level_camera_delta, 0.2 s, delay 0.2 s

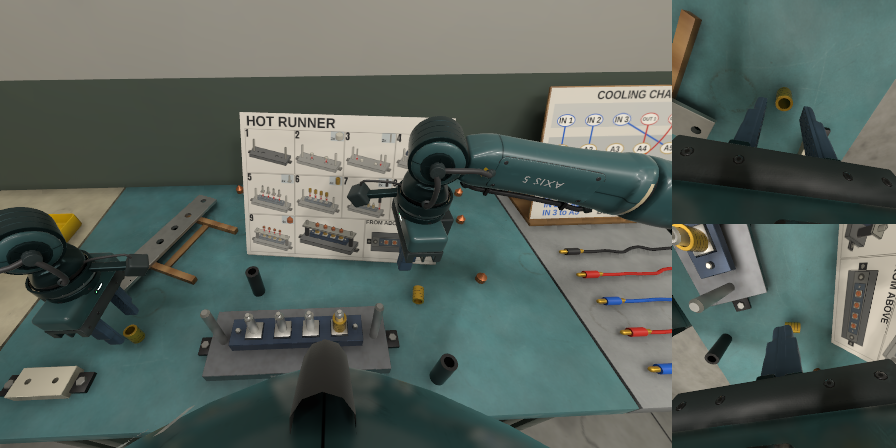R 114 378 284, 0 100 1, -4 -1 100, 0. L -357 451 212, 0 100 0, 4 0 -100, 40. Base. Camera 507, 0 71 70, 100 0 0

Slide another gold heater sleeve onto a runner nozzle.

R508495499500491496500 L499500500 B500500500
